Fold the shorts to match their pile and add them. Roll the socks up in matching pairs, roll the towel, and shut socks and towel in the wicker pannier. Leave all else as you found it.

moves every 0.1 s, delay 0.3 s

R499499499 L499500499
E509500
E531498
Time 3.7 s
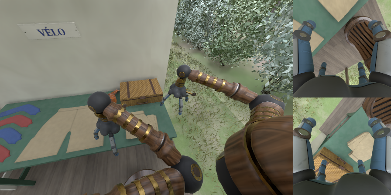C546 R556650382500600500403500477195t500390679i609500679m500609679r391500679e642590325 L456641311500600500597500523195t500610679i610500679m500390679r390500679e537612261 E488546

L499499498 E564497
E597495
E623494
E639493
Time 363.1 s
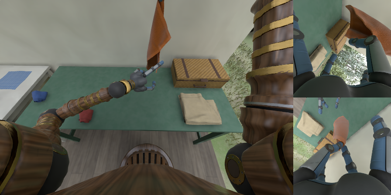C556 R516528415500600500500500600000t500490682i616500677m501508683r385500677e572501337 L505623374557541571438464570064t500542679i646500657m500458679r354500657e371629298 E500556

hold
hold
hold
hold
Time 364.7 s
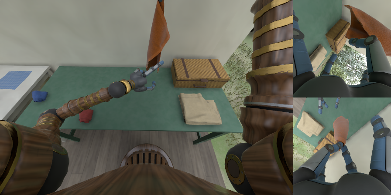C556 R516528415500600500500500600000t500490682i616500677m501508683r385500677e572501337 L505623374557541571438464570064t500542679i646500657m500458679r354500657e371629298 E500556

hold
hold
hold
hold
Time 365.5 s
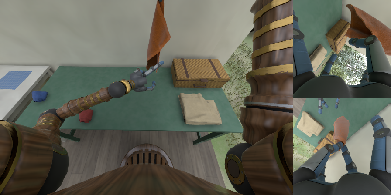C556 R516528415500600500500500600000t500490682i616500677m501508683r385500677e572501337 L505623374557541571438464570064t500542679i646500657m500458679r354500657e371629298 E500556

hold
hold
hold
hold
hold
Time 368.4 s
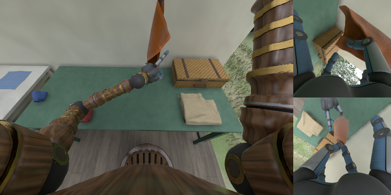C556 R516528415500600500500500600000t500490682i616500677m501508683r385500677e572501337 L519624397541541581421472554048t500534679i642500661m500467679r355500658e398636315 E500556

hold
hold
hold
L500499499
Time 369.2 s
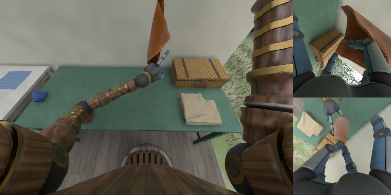C556 R516528415500600500500500600000t500490682i616500677m501508683r385500677e572501337 L522628403539541583418473551049t500535679i646500658m500466679r354500657e402637316 E500556

Lt500495500m500505500
Lt500495500m500505500
Lt500495500m500505500
Lt500495500m500505500
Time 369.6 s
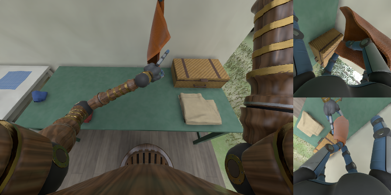C556 R516528415500600500500500600000t500490682i616500677m501508683r385500677e572501337 L522628404539541583418473551039t500529679i646500658m500470679r354500657e402637316 E500556

Lt500495500m500505500
Lt500495500m500505500
Lt500495500m500505500
Lt500495500m500506500
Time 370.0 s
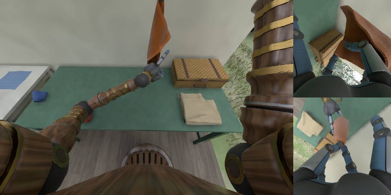C556 R516528415500600500500500600000t500490682i616500677m501508683r385500677e572501337 L522628404539541583418473551027t500523679i646500658m500476679r354500657e402637316 E500556

Lt500495500m500506500
Lt500495500m500506500
Lt500495500m500506500
Lt500495500m500506500
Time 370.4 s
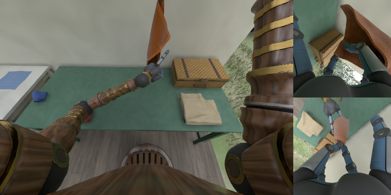C556 R516528415500600500500500600000t500490682i616500677m501508683r385500677e572501337 L522628404539541583418473551015t500516679i646500658m500482679r354500657e402637316 E500556

Lt500494499m500507499
Lt500494500m500508501
Lt500492500m500509500
Lt500492496i499500501m500511494r501500501
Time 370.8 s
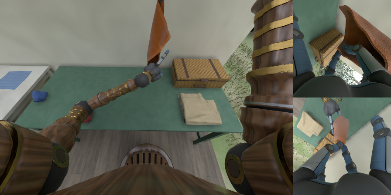C556 R516528415500600500500500600000t500490682i616500677m501508683r385500677e572501337 L522628404539541583418473551003t500511679i646500658m500488680r354500657e402637316 E500556

Lt500484491i496500504m500523489r505500505
Lt500479487i493500506m500531483r507500506
Lt500479487i492500507m500531483r508500507
Li492500506m500530483r510500507
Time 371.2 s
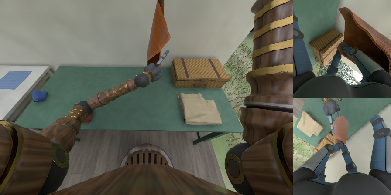C556 R516528415500600500500500600000t500490682i616500677m501508683r385500677e572501337 L522628404539541583418473551001t500510683i646500658m500489684r354500658e402637316 E500556

Li492500506r507500505
Li492500506r506500504
L501499500i492500505r508500505
hold
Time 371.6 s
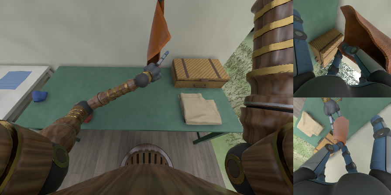C556 R516528415500600500500500600000t500490682i616500677m501508683r385500677e572501337 L522628404539541583418473551000t500511683i638500665m500492683r364500666e402637316 E500556

Li497500502r506500503
Li495500503r504500502
Lr504500502
Li497500501r505500502
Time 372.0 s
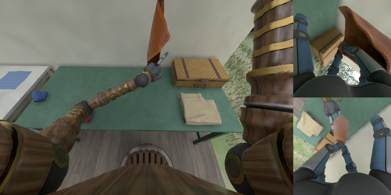C556 R516528415500600500500500600000t500490682i616500677m501508683r385500677e572501337 L522628404539541583418473551000t500512683i627500672m500493683r373500672e402637317 E500556

L500499500i498500501
Li498500501r504500502
Li496500502r504500502
Li497500501
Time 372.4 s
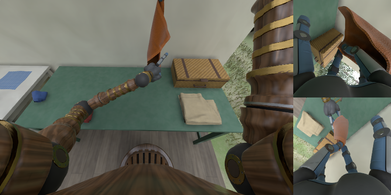C556 R516528415500600500500500600000t500490682i616500677m501508683r385500677e572501337 L522628404539541583418473551000t500512683i623500674m500493683r379500675e402637317 E500556

hold
L501499500i498500501r501500500
Li497500501
Li496500501
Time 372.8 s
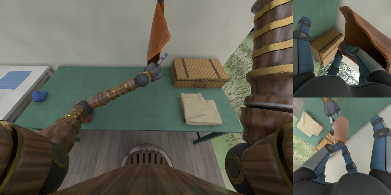C556 R516528415500600500500500600000t500490682i616500677m501508683r385500677e572501337 L522628404539541583418473551000t500512683i619500676m500493683r384500677e402637317 E500556

L500500499
hold
hold
hold
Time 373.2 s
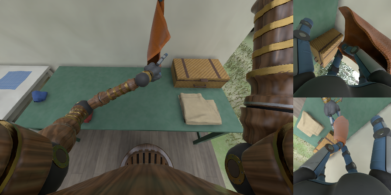C556 R516528415500600500500500600000t500490682i616500677m501508683r385500677e572501337 L522628405539541583418473551000t500512683i616500677m500493683r385500677e402637317 E500556

hold
hold
hold
R500500498500501500500 L502499497
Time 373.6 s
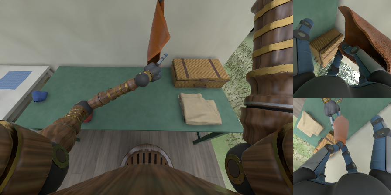C556 R516528415500600500500500600000t500490682i616500677m501508683r385500677e572501337 L522628405539541583418473551000t500512683i615500677m500493683r385500677e402637317 E500556

R498502500500505500500 L509498490498499501500
R495504501500508500500 L516496482495498502500
R495506501500509500500 L519496479495498503500
R495507501500510500500 L518496479495498503500
R495507501500510500500 L515496478495498502500
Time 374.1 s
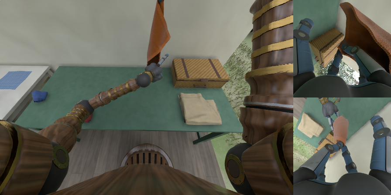C556 R516529416500600500505500600000t500490682i616500677m501508683r385500677e571501337 L525628402538543582418474551000t500512683i615500677m500493683r385500677e404637318 E500556

R495507501500509501500 L513496478495498502500
R495508501500509501500 L511496479495498502500
R495508501500510500500 L510496480495498502500
R496509501500510500500 L508495481495498503500
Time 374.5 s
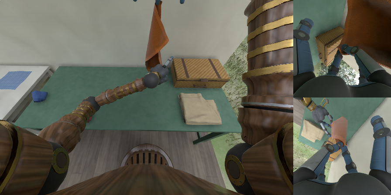C556 R513532417500600500518500598000t500490682i616500677m501508683r385500677e569503338 L531627394534550580418475551000t500512683i615500677m500493683r385500677e413635323 E500556

R496509501500509500500e496505502 L507495480495498503500
R498509501500509500500e496503502 L506495480494498502500
R498508500501510500500 L505496480494498502500
R498509500501510500500 L503496481495498503500
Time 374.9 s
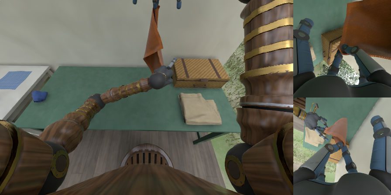C556 R511537418500600499534501594000t500490682i616500677m501508683r385500677e568505339 L536626385530558576417476550000t500512683i615500677m500493683r385500677e422633328 E500556

R498510500500510500500 L502495481495498503500
R498511501500510501500 L502495481495498502500
R498511501500509501500 L501495481495498502500
R500511500500509500500 L500495482495499502500
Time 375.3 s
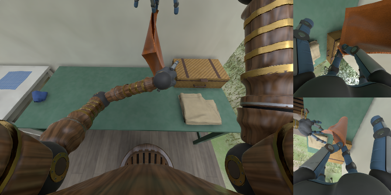C556 R510541419500600500547500588000t500490682i616500677m501508683r385500677e569505340 L537625376525565572416477550000t500512683i615500677m500493683r385500677e429631331 E500556

R500511500500509500500 L498495482495500502500
R500512500500510500500 L495495482494501503500e505495504
R500512500500510500500 L493495482494501502500e496484511
R500513500500509500500 L490495483494501502500e486470519
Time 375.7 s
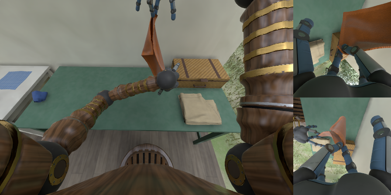C556 R510546420500600499559501581000t500490682i616500677m501508683r385500677e570508341 L537623368522571567416479550000t500512683i615500677m500493683r385500677e435629332 E500556

R500514500500509500500 L486494483494501502500e480463521
R500514500500510500500 L483494483494501502500e479466517
R501515500500510500500 L481494483494501502500e480471512
R501516500501509500500 L480495483494501503500e478475510
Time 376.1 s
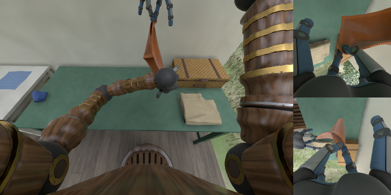C556 R510552421500600499570501571000t500490682i616500677m501508683r385500677e572509342 L534621361521577561417481553000t500512683i615500677m500493683r385500677e434622337 E500556

R502516499501509500500 L478494484494501503500e477476508
R503516499500510500500 L476494484494501502500e474474506
R503516500500510500500 L475493484493501502500e469468506
R502517500500509500500 L473494484493501502500e465462505
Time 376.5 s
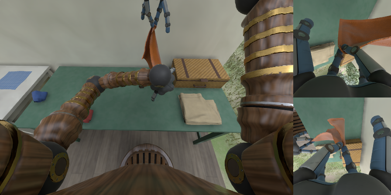C556 R510559421500600500580500560000t500490682i616500677m501508683r385500677e575512343 L526619353519582554419482555000t500512682i615500677m500493683r385500677e426609343 E500556

R503516499500509500500 L473494485494501502500e466464502
R502510499 L483496490496501502500e478479500
R501502499 Le491493499
L500500499
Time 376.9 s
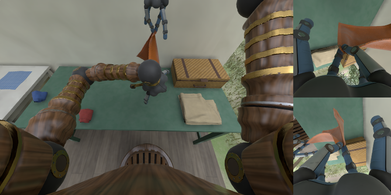C556 R512567422500600499588500548000t500490682i616500677m501508683r385500677e578514343 L515617346518586547420485558000t500512682i615500677m500493683r385500677e414595346 E500556

hold
hold
hold
hold
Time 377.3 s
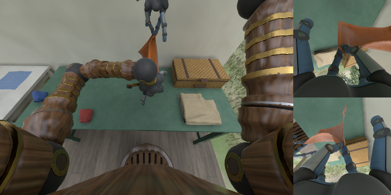C556 R512569422500600500589500545000t500490682i616500677m501508683r385500677e580515344 L512617345517588545420486559000t500511682i615500677m500493683r385500677e409590346 E500556

R500499498500501500500
hold
hold
hold
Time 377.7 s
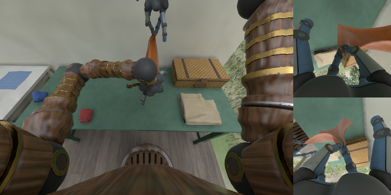C556 R512569422500600499589500545000t500490682i616500677m501508683r385500677e580515343 L512617345517588545420486559000t500511682i615500677m500493683r385500677e409590346 E500556

hold
hold
hold
hold
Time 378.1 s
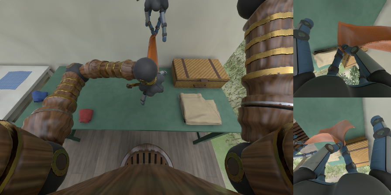C556 R512569422500600499590500544000t500490682i616500677m501508683r385500677e580515343 L512617345517588545420486559000t500511682i615500677m500493683r385500677e409590346 E500556

hold
hold
hold
hold
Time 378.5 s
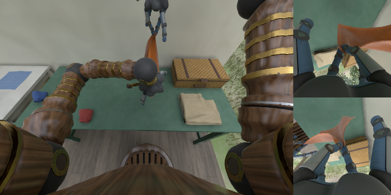C556 R512569422500600499590500544000t500490682i616500677m501508683r385500677e580515344 L512617345517588545420486559000t500511682i615500677m500493683r385500677e409590346 E500556

hold
hold
hold
hold
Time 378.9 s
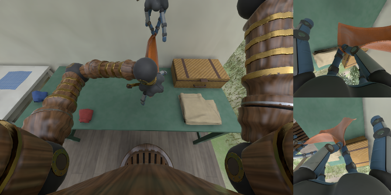C556 R512569422500600499590500544000t500490682i616500677m501508683r385500677e580515343 L512617345517588545420486559000t500511682i615500677m500493683r385500677e409590346 E500556

hold
hold
hold
hold
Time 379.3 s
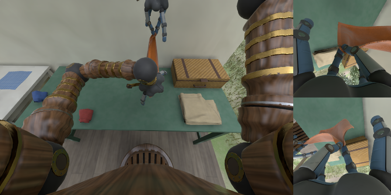C556 R512569422500600499590500544000t500490682i616500677m501508683r385500677e580515343 L512617345517588545420486559000t500511682i615500677m500493683r385500677e409590346 E500556

hold
hold
hold
hold
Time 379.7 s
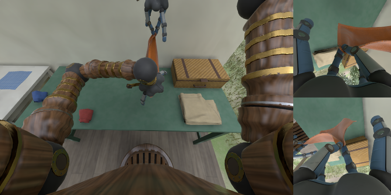C556 R512569422500600499590500544000t500490682i616500677m501508683r385500677e580515343 L512617345517588545420486559000t500511682i615500677m500493683r385500677e409590346 E500556

hold
hold
hold
hold
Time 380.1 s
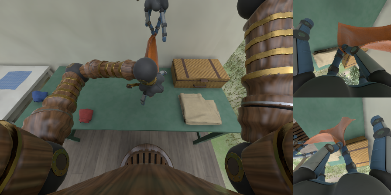C556 R512569422500600499590500544000t500490682i616500677m501508683r385500677e580515343 L512617345517588545420486559000t500511682i615500677m500493683r385500677e409590346 E500556

hold
R502504498500502500500 L483497499498503501500e471483494
R505509498500503500500 L466495500497507502500e441465487
R505512498500504500500 L458494502496509502500e431459478
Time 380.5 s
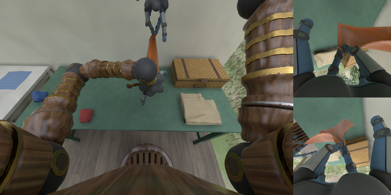C556 R512569422500600499590500544000t500490682i616500677m501508683r385500677e580515343 L512617345517588545420486559000t500511682i615500677m500493683r385500677e409590346 E500556

R504511497500505500500 L458494502496509502500e436464472
R505511497501505500500e507512505 L460494504496509502500e442478468
R506511497501504500500e508515506 L462494504495509502500
R506511497500504501500 L464494506495508503500
